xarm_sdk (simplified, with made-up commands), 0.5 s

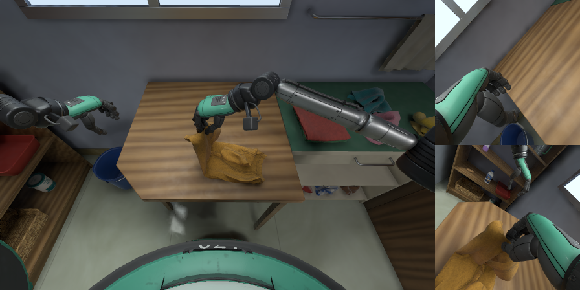R 438 36 953, 4 20 -98, 17 97 20, 0, tips 16 44 122, 16 60 126, 3 56 125, -13 51 121, -28 54 109. L 476 349 943, 16 -6 -98, -93 33 -18, 44, tips 15 -17 124, 21 -76 125, 4 -77 126, -13 -77 122, -27 -79 110. Base. Head 0 52. Camera 99 0 1361, 57 0 -82, 0 -100 0
right.set_servo_cartesian([438.0, 35.7, 952.5, 168.3, 0.1, 170.3])
right.set_gripper_position(0)
right.move_thumb(15.6, 44.0, 122.3)
right.move_index(16.4, 60.3, 125.7)
right.move_middle(2.8, 55.7, 124.6)
right.move_ring(-12.5, 51.3, 121.5)
right.move_little(-28.0, 53.8, 109.2)
left.set_servo_cartesian([475.6, 349.5, 942.9, -169.9, -0.2, -109.7])
left.set_gripper_position(393)
left.move_thumb(14.9, -17.3, 124.1)
left.move_index(21.3, -76.5, 125.3)
left.move_middle(4.0, -76.8, 125.5)
left.move_ring(-12.8, -77.3, 122.0)
left.move_little(-27.3, -79.0, 109.6)
base.move(0.0, 0.0, 0.0)
head.move(0.1, 51.7)

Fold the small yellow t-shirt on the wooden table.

right.set_servo_cartesian([432.9, 8.3, 951.6, 166.1, -0.3, 170.3])
right.move_thumb(19.5, 72.0, 106.7)
right.move_index(19.4, 38.3, 116.8)
right.move_middle(4.2, 47.6, 120.4)
right.move_ring(-12.6, 51.2, 121.5)
right.move_little(-27.9, 53.8, 109.2)
left.set_gripper_position(394)
left.move_thumb(15.1, -17.7, 124.1)
left.move_index(21.2, -76.2, 125.3)
left.move_middle(4.1, -76.9, 125.5)
left.move_ring(-12.7, -76.6, 122.1)
left.move_little(-27.3, -78.6, 109.5)
head.move(0.3, 51.6)
